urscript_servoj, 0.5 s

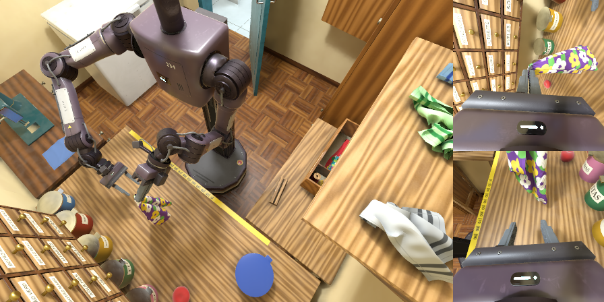R joints 78 39 -110 85 -24 23 51, 524 -25 971, 4 75 -67, 100 0 6, 50. L joints 8 -4 3 137 -52 -86 -43, 520 156 1218, 84 -7 -53, -54 0 -84, 3. Torso joints 861. Base. Camera 481 486 1879, -33 -25 -91, -54 84 -4
servoj([1.3647, 0.6788, -1.9128, 1.4917, -0.4204, 0.4099, 0.8876]) # right
rq_move(138) # right
servoj([0.1385, -0.0756, 0.0437, 2.3906, -0.8991, -1.4949, -0.7566]) # left
rq_move(248) # left
set_torso([0.861])
set_base([0.000, 0.000, 0.0000])

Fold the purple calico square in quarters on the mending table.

servoj([1.3484, 0.6970, -1.8991, 1.4841, -0.3986, 0.4401, 0.8843]) # right
servoj([0.1901, -0.0610, 0.0108, 2.3987, -0.8870, -1.5204, -0.7376]) # left
rq_move(242) # left
set_base([0.000, 0.000, 0.0002])
